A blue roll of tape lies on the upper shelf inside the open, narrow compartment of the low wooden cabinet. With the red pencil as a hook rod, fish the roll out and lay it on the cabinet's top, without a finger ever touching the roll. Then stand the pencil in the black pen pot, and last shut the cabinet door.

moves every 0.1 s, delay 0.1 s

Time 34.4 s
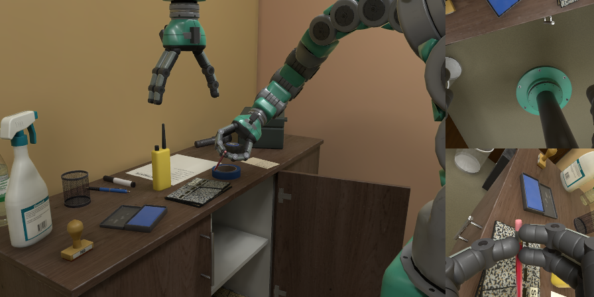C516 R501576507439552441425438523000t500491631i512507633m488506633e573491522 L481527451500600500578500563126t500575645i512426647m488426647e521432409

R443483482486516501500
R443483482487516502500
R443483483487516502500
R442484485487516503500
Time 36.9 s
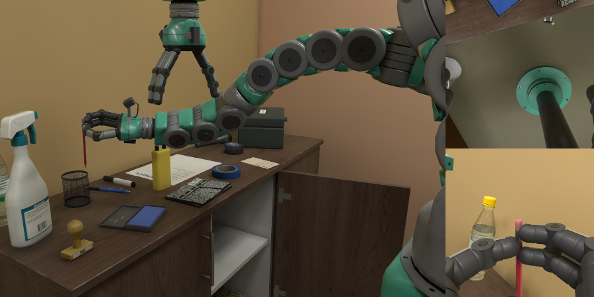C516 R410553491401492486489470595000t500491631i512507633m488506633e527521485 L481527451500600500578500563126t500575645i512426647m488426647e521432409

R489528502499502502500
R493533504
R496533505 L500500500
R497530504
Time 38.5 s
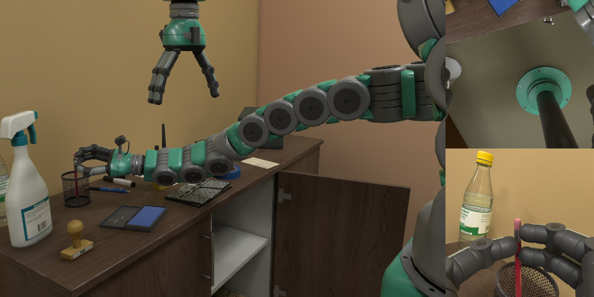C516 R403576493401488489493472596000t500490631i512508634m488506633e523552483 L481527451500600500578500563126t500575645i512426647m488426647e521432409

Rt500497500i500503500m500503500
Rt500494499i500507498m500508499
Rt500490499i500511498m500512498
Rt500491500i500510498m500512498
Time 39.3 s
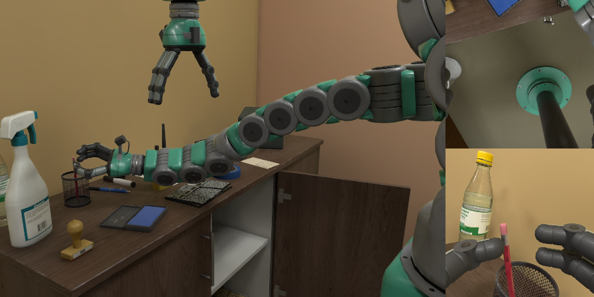C516 R403576493401488489493472596027t500478630i512521631m488521631e523552483 L481527451500600500578500563126t500575645i512426647m488426647e521432409

hold
Rm500499499
hold
R501500501
R505499501
R513499502500500499500
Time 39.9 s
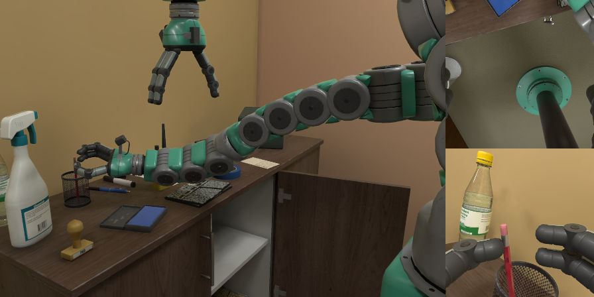C516 R403576493401488489493472596027t500478629i512521631m488521630e523552483 L481527451500600500578500563126t500575645i512426647m488426647e521432409

R522499503499501497500
R530497504498502494500
R536498503497503491500e516453499
R538498504497504489500e521453498
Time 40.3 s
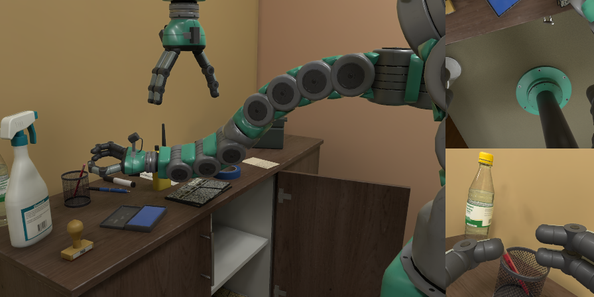C516 R414575495401493492494474596027t500478629i512521631m488521630e526540484 L481527451500600500578500563126t500575645i512426647m488426647e521432409

R541499503496505486500e528452501
R545501504495506484500e533451508 L500500500
R547502505494506483500e536453514
R551502508494507483500
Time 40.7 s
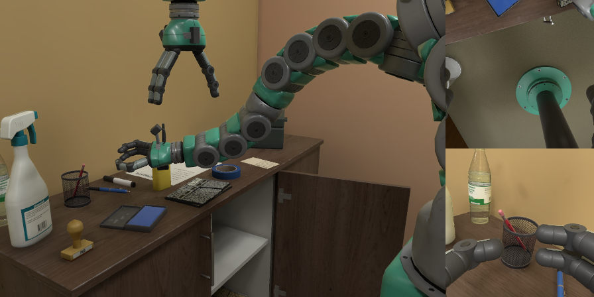C516 R430576496400510499497481598027t500478629i512521631m488521630e538520485 L481527451500600500578500563126t500575645i512426647m488426647e521432409

R554502513494508482500
R556503516494508482500
R557505518493507483500
R557506520493507485500
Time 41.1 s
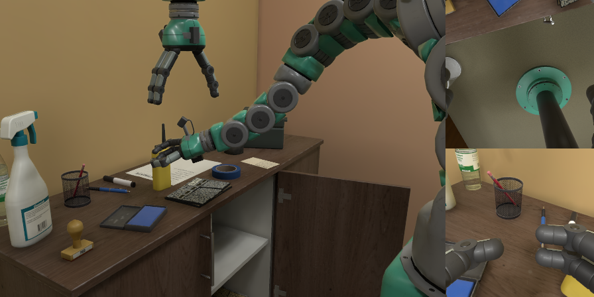C516 R456577501407536509507491599027t500478629i512521631m488521630e556504493 L481527451500600500578500563126t500575645i512426647m488426647e521432409

R556505522494508486500
R556507522494508486500
R555506525495508488500
R556509526495507488500
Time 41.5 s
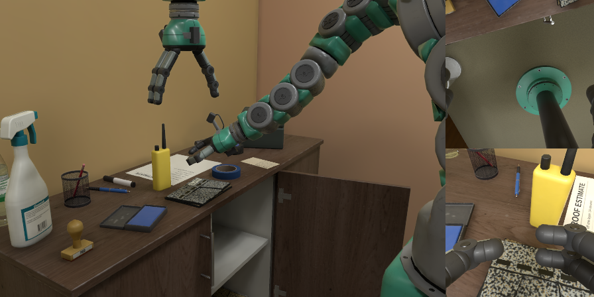C516 R480580510417553516518498598027t500478629i512521631m488521630e575495503 L481527451500600500578500563126t500575645i512426647m488426647e521432409

R555508528495508489500e526477514
R554508528495508490500e524478512
R554508530495509490500e525482512
R554509531496509491500e526485512
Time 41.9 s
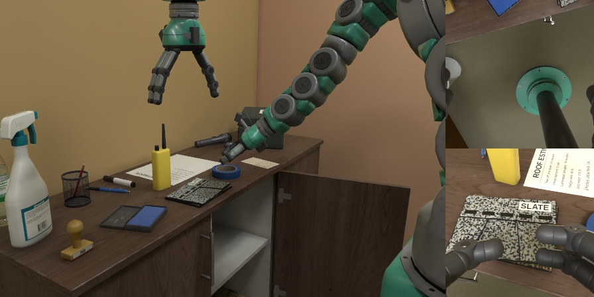C516 R504584521427565521529502596027t500478629i512521631m488521630e587486508 L481527451500600500578500563126t500575645i512426647m488426647e521432409

R554510530496509491500
R554510530496509491500
R553510531496509492500
R553510531496509493500
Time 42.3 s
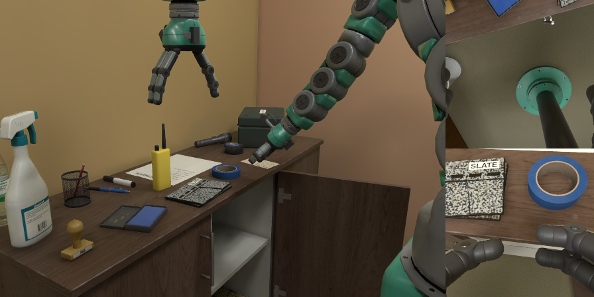C516 R527588532438574525542504591027t500478629i512521631m488521630e599481513 L481527451500600500578500563126t500575645i512426647m488426647e521432409

R553509532497509493500
R553509532497510493500
R553511531497510493500
R553511530497510494500
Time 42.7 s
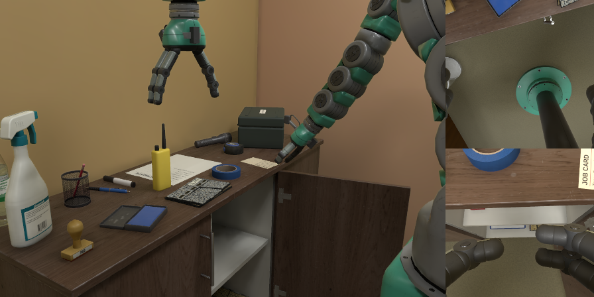C516 R550593545448581529554504584027t500478629i512521631m488521630e612480519 L481527451500600500578500563126t500575645i512426647m488426647e521432409

R553511530497511494500
R553511529497511494500
R554512528497512494500
R555513526498513494500
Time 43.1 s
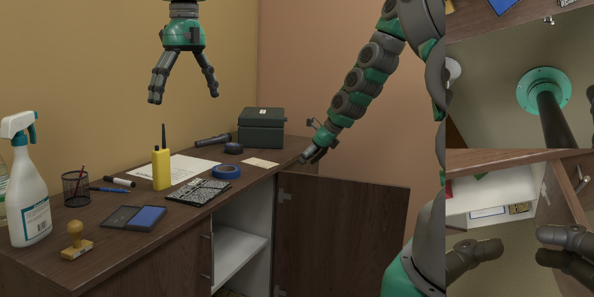C516 R573598556459586532566504575027t500478629i512521631m488521630e624480524 L481527451500600500578500563126t500575645i512426647m488426647e521432409

R554514524498513494500
R550516523498512495500
R544519524498511496500
R535523525499509496500
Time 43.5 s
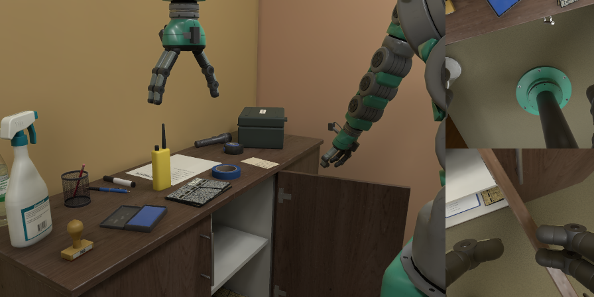C516 R596604566470589535579502562027t500478629i512521631m488521630e633482529 L481527451500600500578500563126t500575645i512426647m488426647e521432409

R526525527499506497500
R519528529
R515529531
R511526528
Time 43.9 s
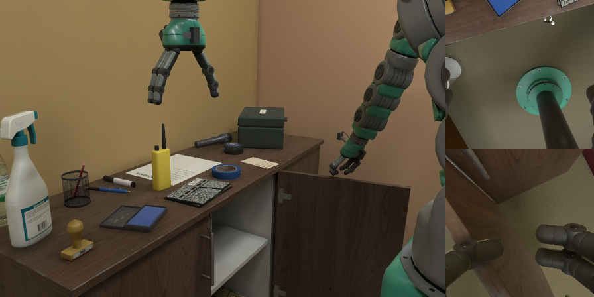C516 R607615578475590535583501556027t500478629i512521631m488521630e639491537 L481527451500600500578500563126t500575645i512426647m488426647e521432409

R509522523
R506515515
R504509510
R502505505
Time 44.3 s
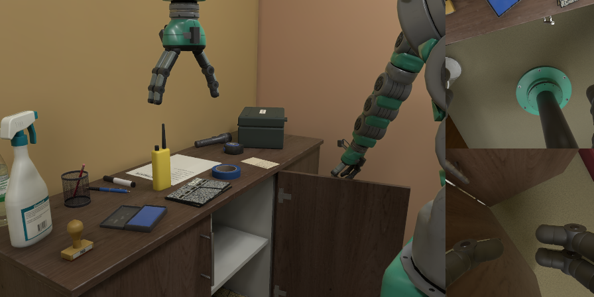C516 R610623586476590535583501556027t500478629i512521631m488521630e643502542 L481527451500600500578500563126t500575645i512426647m488426647e521432409

hold
hold
hold
R499500497
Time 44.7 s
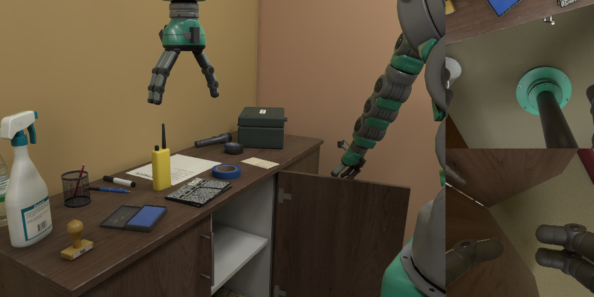C516 R611624587476590536583500556027t500478629i512521631m488521630e643503543 L481527451500600500578500563126t500575645i512426647m488426647e521432409

R497500494
R494500487500499500500
R491500480
R486500471500497500500
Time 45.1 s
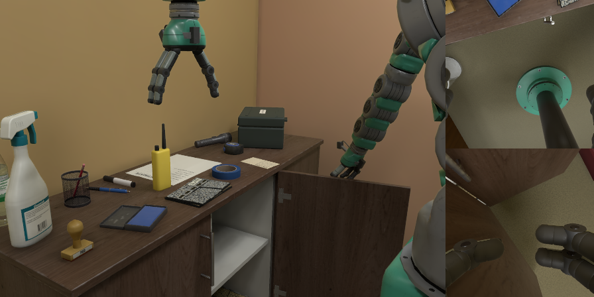C516 R609624584476590536583500556025t500479629i512521631m488521630e642503542 L481527451500600500578500563126t500575645i512426647m488426647e521432409

R481501463500495500500e481495490
R476501458500494500500e476495488
R473500456500494500500
R469499457502494501500
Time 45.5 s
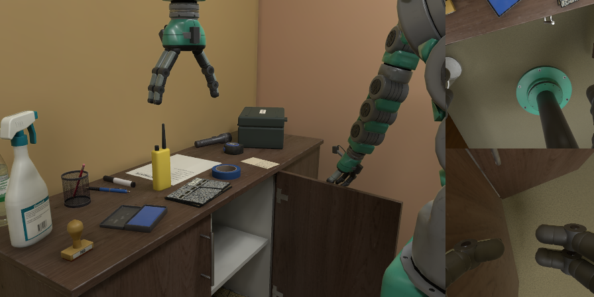C516 R600624567473590534579500562026t500478629i512521631m488521630e634501538 L481527451500600500578500563126t500575645i512426647m488426647e521432409

R466500458502493503500
R463501460503493504500
R460501463503494504500
R458501465504494504500
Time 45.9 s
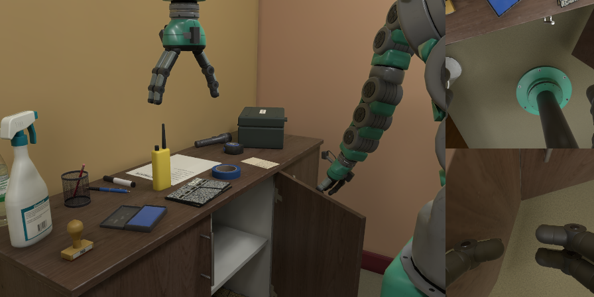C516 R584624550467588535573500569026t500478629i512521631m488521630e623501532 L481527451500600500578500563126t500575645i512426647m488426647e521432409

R456500470505494506500
R455501473505494506500e470513486
R455501477504494506500e469513487
R456500482505495507500e472513488
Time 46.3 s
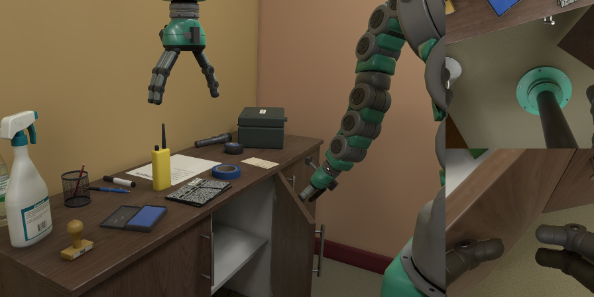C516 R564625538458583538567499575026t500478629i512521631m488521630e609506525 L481527451500600500578500563126t500575645i512426647m488426647e521432409

R458500485505496507500e475514489
R460500489505496507500e477514490
R462501491504496506500
R466501493504497506500
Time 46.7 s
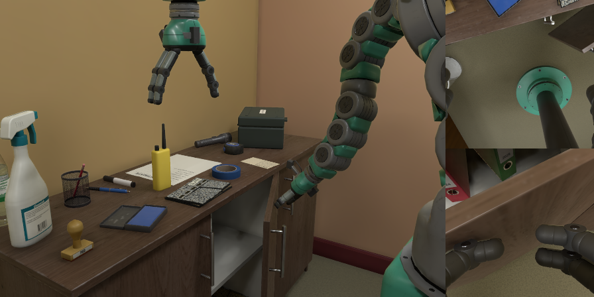C516 R546624533449575541562500579026t500478629i512521631m488521630e596511520 L481527451500600500578500563126t500575645i512426647m488426647e521432409

R468501496504497506500
R471500498504497506500
R473500499503498505500
R477500499503498505500
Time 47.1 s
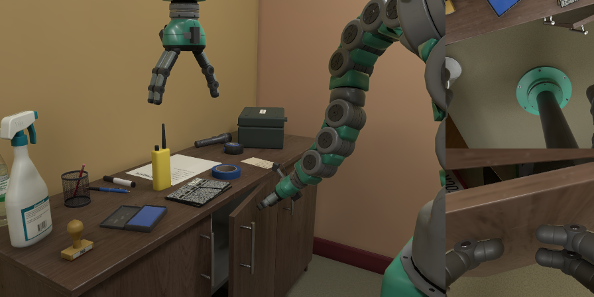C516 R532625532441569542559500581026t500478629i512521631m488521630e588516517 L481527451500600500578500563126t500575645i512426647m488426647e521432409

R481500498503498504500
R484500498502498504500
R485501499502499504500
R486501500502499503500
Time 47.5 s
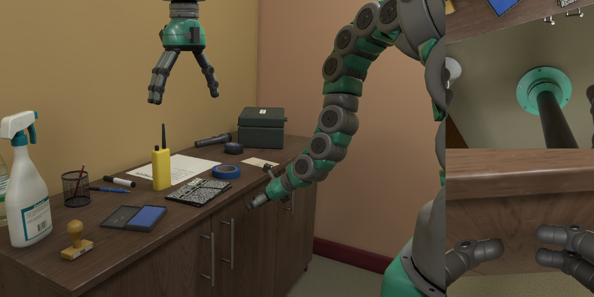C516 R524624531436564543556500583026t500478629i512521631m488521630e583519515 L481527451500600500578500563126t500575645i512426647m488426647e521432409

R487500500502499503500
R491500501502499503500
R494500501
hold
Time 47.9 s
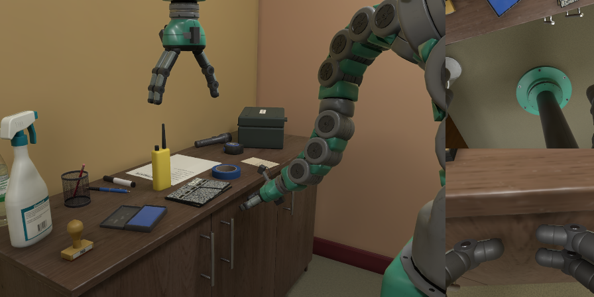C516 R519625532433560544555500583026t500478629i512521631m488521630e580522514 L481527451500600500578500563126t500575645i512426647m488426647e521432409

hold
hold
R504500497500499500500t500497500i500503500m500503500
R509499495499499499500t500491500i500510500m500509500
R517499491497498497500t500487504i500514505m500514505
